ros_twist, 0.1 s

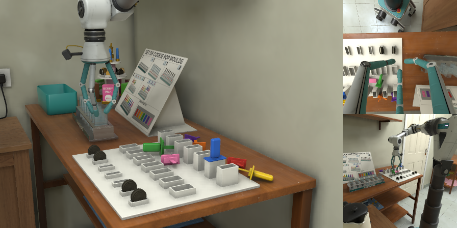R 288 -372 137, 1 0 -100, 100 1 1, 30, tips 0 -22 200, 18 11 200, -19 11 199. Base. Camera -843 -681 419, 97 8 -25, 8 -100 0

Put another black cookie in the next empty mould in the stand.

twist: {linear: {x: -0.174, y: -0.061, z: -0.132}, angular: {x: -0.01, y: 0.02, z: 0.09}}
gripper: {position: 0.030}
thumb: {thumb_x: 0.000, thumb_y: 0.000, thumb_z: 0.000}
index: {index_x: 0.000, index_y: 0.000, index_z: 0.000}
middle: {middle_x: 0.000, middle_y: 0.000, middle_z: 0.000}
cmd_vel: {linear: {x: 0.000, y: 0.000}, angular: {z: 0.00}}
